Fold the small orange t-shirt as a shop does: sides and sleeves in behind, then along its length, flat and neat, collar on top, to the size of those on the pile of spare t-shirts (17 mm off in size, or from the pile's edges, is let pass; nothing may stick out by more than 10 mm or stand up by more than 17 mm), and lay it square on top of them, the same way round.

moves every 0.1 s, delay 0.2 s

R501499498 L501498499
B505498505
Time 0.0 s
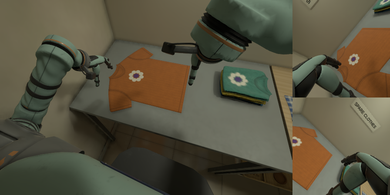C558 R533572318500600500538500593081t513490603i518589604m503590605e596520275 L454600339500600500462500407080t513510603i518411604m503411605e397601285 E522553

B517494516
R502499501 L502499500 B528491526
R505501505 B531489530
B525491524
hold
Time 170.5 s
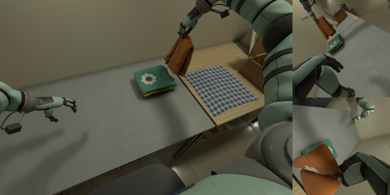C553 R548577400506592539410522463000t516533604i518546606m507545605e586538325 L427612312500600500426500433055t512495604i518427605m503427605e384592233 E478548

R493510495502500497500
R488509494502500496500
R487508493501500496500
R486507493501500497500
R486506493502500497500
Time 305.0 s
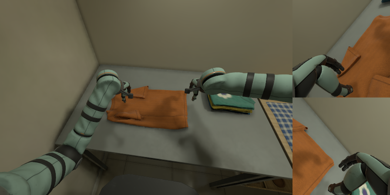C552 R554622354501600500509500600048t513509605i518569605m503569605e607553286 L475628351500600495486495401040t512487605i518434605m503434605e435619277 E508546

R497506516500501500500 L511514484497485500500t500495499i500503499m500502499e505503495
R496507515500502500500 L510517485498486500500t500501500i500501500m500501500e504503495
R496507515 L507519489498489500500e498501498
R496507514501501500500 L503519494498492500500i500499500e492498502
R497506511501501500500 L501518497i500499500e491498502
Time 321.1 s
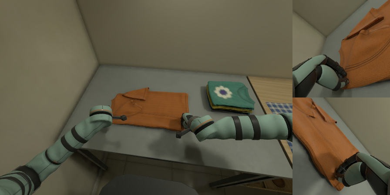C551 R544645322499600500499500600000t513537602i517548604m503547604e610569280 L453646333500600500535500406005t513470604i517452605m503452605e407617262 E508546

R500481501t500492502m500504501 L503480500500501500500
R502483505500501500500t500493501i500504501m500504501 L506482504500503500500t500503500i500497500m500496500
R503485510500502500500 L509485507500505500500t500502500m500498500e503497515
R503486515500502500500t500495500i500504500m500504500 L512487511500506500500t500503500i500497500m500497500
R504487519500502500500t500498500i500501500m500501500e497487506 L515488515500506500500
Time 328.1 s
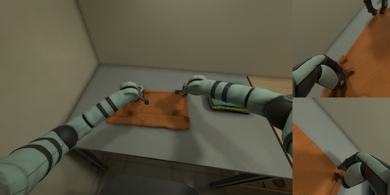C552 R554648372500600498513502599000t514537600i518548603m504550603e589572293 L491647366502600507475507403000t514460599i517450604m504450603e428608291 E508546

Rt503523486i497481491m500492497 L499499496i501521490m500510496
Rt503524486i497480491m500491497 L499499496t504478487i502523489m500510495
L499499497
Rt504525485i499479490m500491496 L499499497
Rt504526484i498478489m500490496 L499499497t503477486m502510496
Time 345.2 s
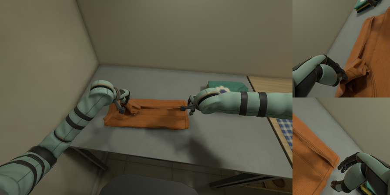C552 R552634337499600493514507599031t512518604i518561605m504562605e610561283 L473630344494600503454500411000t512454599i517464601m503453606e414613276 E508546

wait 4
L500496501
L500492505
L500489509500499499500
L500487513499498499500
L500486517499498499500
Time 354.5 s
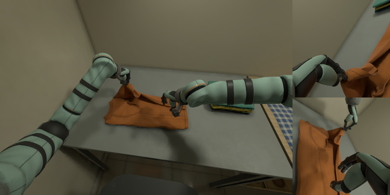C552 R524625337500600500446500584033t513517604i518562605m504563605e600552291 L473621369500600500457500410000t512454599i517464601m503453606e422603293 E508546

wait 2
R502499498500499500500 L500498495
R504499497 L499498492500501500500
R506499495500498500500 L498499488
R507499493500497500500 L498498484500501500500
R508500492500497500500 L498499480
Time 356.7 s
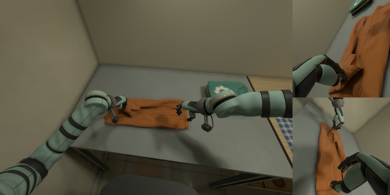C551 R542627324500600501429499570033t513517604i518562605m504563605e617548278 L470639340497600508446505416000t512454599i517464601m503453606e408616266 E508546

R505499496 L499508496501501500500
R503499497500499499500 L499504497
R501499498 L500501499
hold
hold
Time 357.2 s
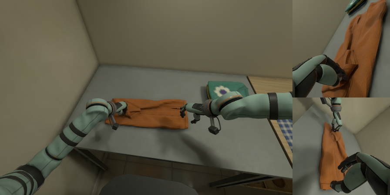C551 R545628322500600500426500568033t513517604i518562605m504563605e618546276 L469644338497600510445507417000t512454599i517464601m503453606e408617263 E508546

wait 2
Li499512493
Lt504486491i499508496m501512493
Lt502503501i500495502m500503497
L500498500t501514505i501489504m500500499
L500498500499500500500t501523505i501483504m500493499
L500497500t502522506i501488504m501498499
L500496500499500500500t503530506i501485503m501492499
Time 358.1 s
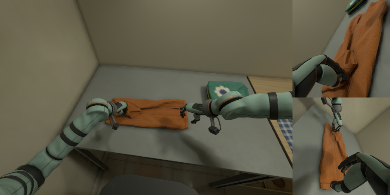C552 R545628322500600500426500568033t513517604i518562605m504563605e618546276 L469644339497600509445506417000t511455599i518460602m503451606e408617263 E508546

L500495500t503515503i500493502m500498500
L500492500498499500500t500507500i499492501m500494500
L499489500497498500500t499498499i499496500m500498500
L500486500497498500500t499500499i500494500m500496500
L500484501497499500500t499500500i500497500m500498500e505499509
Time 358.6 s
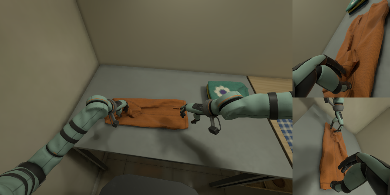C552 R545628322500600500426500568033t513517604i518562605m504563605e618546276 L469641339497600505446503416023t513480605i518444605m503444605e408616266 E508546

L500485503498499500500t500502500i500497500m500497500e505498510
L501485505499499499500
L501485509m500499500
L501485514499500499500
L502485519
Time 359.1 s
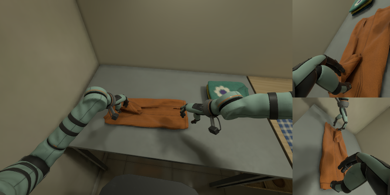C551 R545628322500600500426500568033t513517604i518562605m504563605e618546276 L470633342498600502447501415028t513481604i518441605m503440605e410614271 E508546

L503485521t500499500
L503486522500500499500i500501500m500501500
L502487522t500500501i500499500m500499500
L502489520500501499500t500496500i500503500m500501500
L502491519t500499500i500501500m500501500
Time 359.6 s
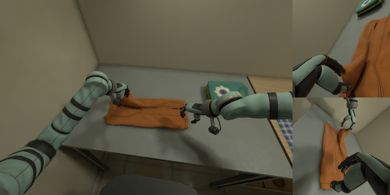C552 R545628322500600500426500568033t513517604i518562605m504563605e618546276 L471626354500600501447500415027t513480604i518441605m503441605e413609282 E508546

L502493519500501500500t500494499i500504500m500503500
L502494518500502500500t499500500i500501500m500502500
L502494517501503500500t500501500
L502495518501503500500t500501500
L502496518500502500500
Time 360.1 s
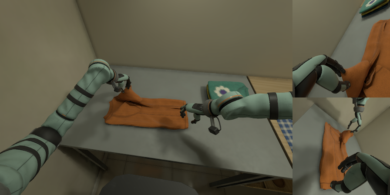C552 R545628322500600500426500568033t513517604i518562605m504563605e618546276 L472623364500600500444500417022t512478604i518443605m503443605e417604291 E508546

L502497517500502500500
L501497510
hold
hold
hold
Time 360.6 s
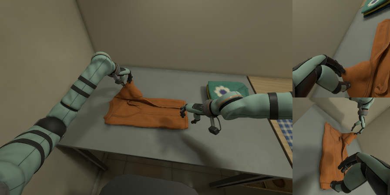C552 R545628322500600500426500568033t513517604i518562605m504563605e618546276 L473623371500600500442500419022t513478604i518443605m503443605e420601295 E508546

hold
hold
hold
R498499499 L499498496500499500500
R496499500500499500500 L498496491501497500500
R493499501t500504500i500497500m500499500 L498495487501494499500
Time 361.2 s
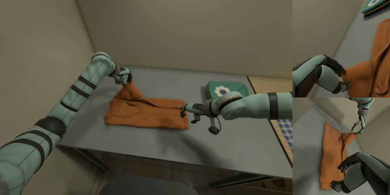C552 R544628322500600500426500568033t513517604i518562605m504563605e617546276 L473623371500600500442500418022t513478604i518443605m503443605e420601295 E508546

R491498502501499500500t500501500i500498500m500498500 L498494483500492499500e499509491
R490498503501499500500t500506499i500496499 L497495480500490500500
R488499504500498500500t499500500i500499500 L497496478500488500500
R487500504t500503500i500498500e487498513 L496497478499488500500
R487500504500499500500t500507499i500495500m500497500e489499511 L496499479499488500500
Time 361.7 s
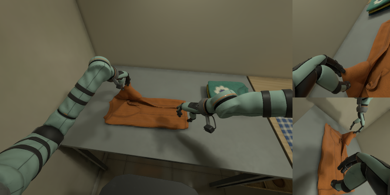C552 R540628324500600500425500566027t513521604i518559605m504561605e614547280 L472620362501600501457501410022t513478604i518443605m503443605e417606289 E508546

R488498504500498500500t500501500i500499500m500499500 L497502480498488501500
R488499503t500507499i500496499m500497499 L497505481497488501500
R488499504500498501500t500496501i500502500m500499500 L497507482498488501500
R488499504t500497501i500501501 L497509482498488500500
R487499504501499500500i500502501m500499501 L497510483497488500500
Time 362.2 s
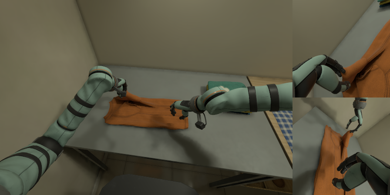C551 R533628327500600500423500563019t513525604i518556604m504558605e609547285 L470623351500600498479498402022t513478604i518443605m503443605e418611282 E508546

R487499504501498500500t500499500i500500501 L497511483497488501500
R487499504i500499500 L497513483497488501500
R488499504500499500500 L497515484497489500500
R488499504500498500500t500505499i500496499m500498499 L496517485497489500500
R487499503t500501501i500498500m500498500 L497518486497489500500
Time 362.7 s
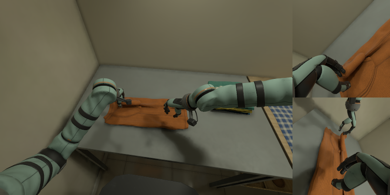C551 R526629329500600500421500561023t513522604i518557606m504557606e603548290 L468631342501600493501493400022t513478604i518443605m503443605e421617274 E508546

R488499504501499500500t500504499i500496499m500498499 L497518488497490500500
R489499504501499500500t501509498i500493498m500496499 L498518491498492500500
R491498503500499500500t499500500i500501500m500499500 L498516493498494500500
R492498501500499500500t500498501i500502501 L499512495498496500500
R495499501500499500500 L500509496499497500500
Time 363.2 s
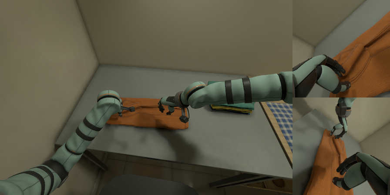C551 R520629332500600500419500559011t513529603i518551604m504554604e597548293 L467641337503599489518488402022t513478604i518443605m503443605e423621267 E508546

R497499500 L500505497499498500500
Rt500499500 L499501499
hold
R500499499 L500499499
hold
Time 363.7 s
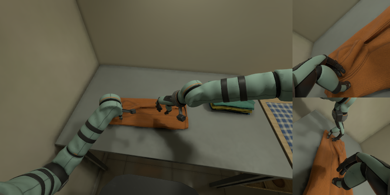C551 R518629333500600500419500558017t513524604i518554606m504554605e596548294 L467644336503599487521486403022t513478604i518443605m503443605e424622265 E508546

R499499499
R496498501501499500500 L500498499500501500500
R493498504501498500500 L500498499500503500500
R488499507501497499500 L499498500501505500500
R482499509502496499500t500499500i500501500m500501500 L499498500501506500500
R478499511502495499500 L498499499500507500500e488495504
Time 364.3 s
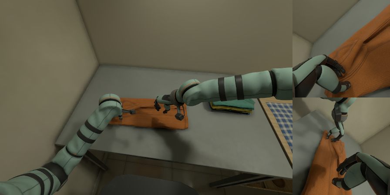C551 R515629335500600501417500556018t513524604i518554606m504554605e592548296 L466644336503599487517487402022t513478604i518443605m503443605e422621266 E508546

R476500512502495499500 L499499499500508500500
R475500512503495499500 L499498499501509500500
R475500511503495499500t500499500i500501500m500501500 L499498499501509500500
R476501510503494499500e472503507 L499498499500509500500
R476502509503494499500e473505506 L499498499500509500500
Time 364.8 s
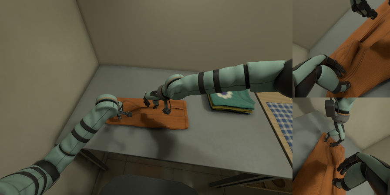C552 R502630342502600505412500548020t513523604i518555606m504555605e578549301 L466644336500599488502488401022t513478604i518443605m503443605e416619267 E508546

R476502508503495499500 L499498499501509500500
R476503507503495499500i500501500 L499499499501508499500
R476503506502495499500 L499498499500508499500
R475504505502495500500 L499498499500509500500
R473508505501495500500 L500498499501509500500
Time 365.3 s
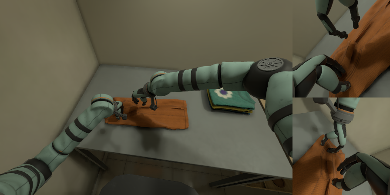C552 R488632346504600509407500538021t513523604i518557606m504556605e565553303 L465644336499599489485489402022t513478604i518443605m503443605e411616267 E508546

R473511505501496500500 L500498499501509500500i500501500
R480513503501497501500 L499499499500509500500
R488514502501497501500 L499498500500508500500
R495514501 L500498499501506500500
R500514499 L501498499501505500500
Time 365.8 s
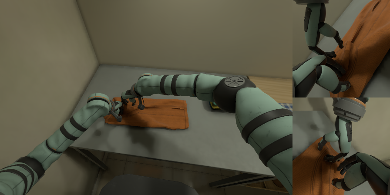C552 R476639349503599510405500530021t513523604i518557606m504556605e553566301 L465644336497599490469489406022t513478604i518444605m503443605e407614268 E508546

R501510498 L500498499500504500500
R502507499
L500499499500501500500
L501499499
hold
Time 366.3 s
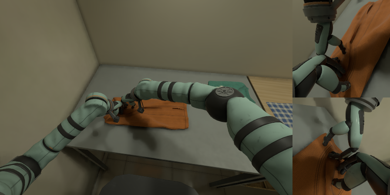C552 R476644350503599510405499530021t513523604i518557606m504556605e551571299 L464644336496599490463490408021t513478604i518444605m503444605e405613268 E508546

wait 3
R501498498
L502498499m500499501
Ri501500499
R501498498
hold
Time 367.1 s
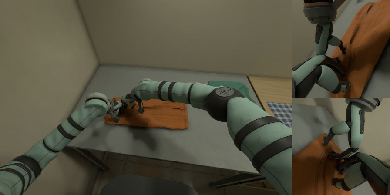C552 R476644349503599510405499530021t513523604i518556605m504556605e551571299 L465644336497599491463490408021t513478604i518444605m503443606e405613268 E508546

hold
Ri500501501
R501500498
R501503498i500501501
R501504499 Lm501499499
R500503499t500499500i500501500
hold
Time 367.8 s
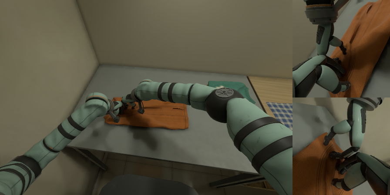C552 R476646350502599510405499530021t513523604i518556605m504556605e551572299 L465644336497599490463490408021t513478604i518444605m503444606e405613268 E508546

R501499498 Lm500498500
hold
Ri500502500
Lm500497501
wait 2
Ri501502501 L500496499t500502500i500498500m500496500
Rt500499501 L500494498t500503500i500497500m500494500
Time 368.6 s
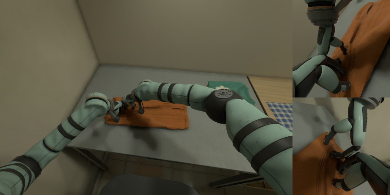C552 R476646350502599510405499531021t513522604i517556605m504556605e551572299 L465644336497599491463490407021t513478604i518444605m504443605e405613268 E508546

L500490498t500504500i500496500m500493500
L499487497500501501500
L499484497t500505500i500495500m500492500
L500482499t500503500i500497500
Rt500498500 L500482500t500504500i500497500m500494500
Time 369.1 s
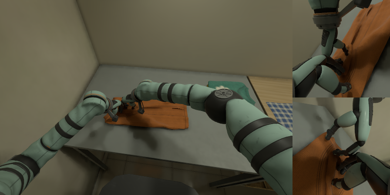C552 R476646350502599510405499531021t513522605i518557606m504556605e551572299 L464639335496599491463490408031t512482604i518439605m503437605e404611270 E508546

L500482500i500498500
L500483500i500498500
L500484501t500502500m500502500
L501485501m500503500
Rt500499500 L501488501m500503500
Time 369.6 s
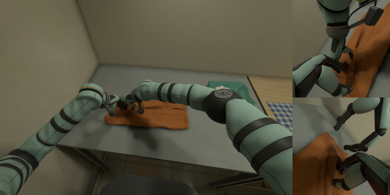C552 R476646350503599510405499530022t513522605i518557606m504556605e550572299 L463630336496599491463490408040t512486604i518435605m503431605e403609274 E508546

L500491501m500502500
L501494500
Ri500501500
L501498499
hold
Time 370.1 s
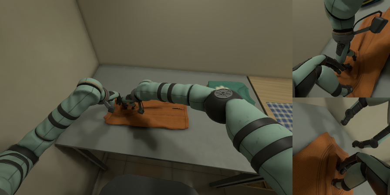C552 R476646349503599510405499530022t513522605i518556605m504556605e550572299 L463626337496599490463489408039t512487604i518435605m503434605e403607276 E508546

Rt500499500
hold
R501498498i500502500
R502497498500500499500
R502497497
R502497496i500501500
R502498495
R503498493
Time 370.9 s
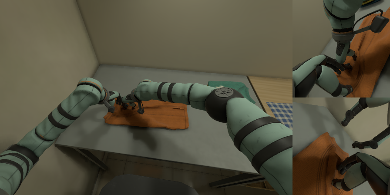C552 R477645349504599510405500530023t513522604i518558605m504556605e551571299 L463626336496599490463489408039t512487604i518435605m503434605e403607276 E508546

R504498492i500499500
R504499490
R504499489
R505499488
R504498488
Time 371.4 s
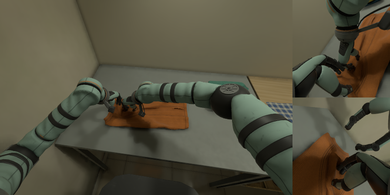C552 R478645345503599510405500530023t513522604i518557605m504556605e554568300 L463626336496599490463489408039t512487604i518435605m503434605e403607276 E508546

R504498488i500499500
R505499488
R504499488
R504499488e502493501
R504499487
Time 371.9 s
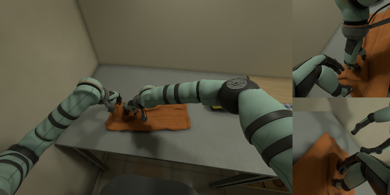C552 R480645339503599510405500530022t513521605i518556605m504556605e558564302 L463626336496599490463489408039t512487604i518435605m503434605e403607276 E508546

R504499487t500500499
R503499487
R504499488t500501500
R505500489
R504500489t501503500i500497500m500499500
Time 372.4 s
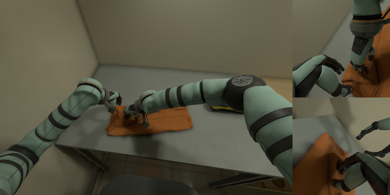C551 R482646334503599510405500530022t512522604i518556605m504556605e561563302 L463627337496599490463489408039t512487604i518435605m503434605e403607276 E508546

R504498490t501508498i500493498m500496499
R505497492t501510498i500492498
R505495494500501500500t501506499i500495499
R505490495500502500500t500501500i500500501
R506486496500503500500t500498501
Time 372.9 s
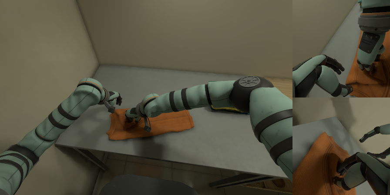C551 R484645329504599510405500531008t513530603i518549604m504553604e565563302 L463627337496599490463489408039t512487604i518435605m503434605e403607276 E508546

R508486496499503500500t500496501i500503501m500501501 L502498501
R510486496499502500500t500494501i500504500m500503501 L504497504
R514482496499503501500t500493501i500506500m500505501e515485500 L506495507
R520478495498505501500i500504500m500503500 L507494510501501500500
R526479494498506500500t500495501i500505501m500504500 L509494512501502499500
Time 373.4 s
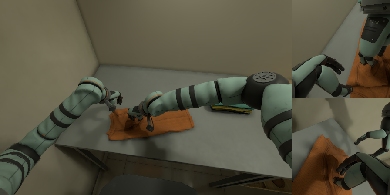C552 R489637328503600509407500536017t513525604i518554605m504555605e572558302 L465626339496599490463489408039t512487604i518435605m503434605e404607278 E508546

R530481493498506501500 L511493514502502499500
R533487492498505501500t500497500i500503500m500503500 L511494515502502500500
R535493492498504501500 L511494515502502500500
R537495493498503501500t500498500i500502500m500502500 L510493515502502499500
R538496494498503500500t500498500i500502500m500502500 L510493515501502499500
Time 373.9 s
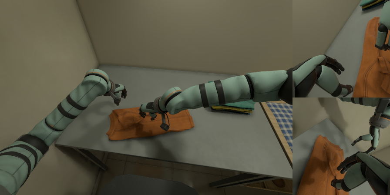C552 R505630325502600506411500546027t513520604i518559605m504559605e589552297 L470624347496600493459492409039t512487604i518435605m503434605e409605285 E508546

R539496494498503500500 L510493514501502499500
R540497495498503501500t500498500i500502500 L510493514502502499500
R540497495498503501500i500501500m500501500 L510493514
R538498495498503500500i500501500 L509494513502501500500
R532498497498503500500 L508495511502502499500
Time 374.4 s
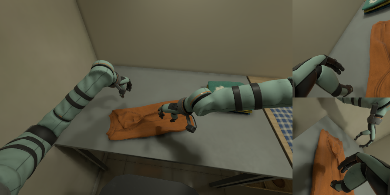C552 R526628322501600503414500551032t513517604i518562605m504561605e606548287 L475621356497600495456494410039t512487604i518435605m503434605e415602291 E508546

R526498497e510486490 L506496509
R519498498499501500500 L503496506
R512499498499501500500 L502497503
R506499498
hold
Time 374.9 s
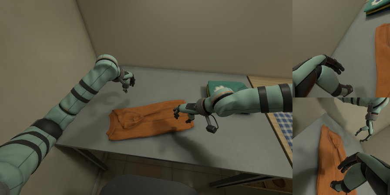C552 R539628321500600500416500554032t513517604i518562605m504562605e612542281 L478619361498600496454496411039t512487604i518435605m503434605e418600294 E508546

R499498499500500500500
hold
hold
R500499499
hold
L499498499
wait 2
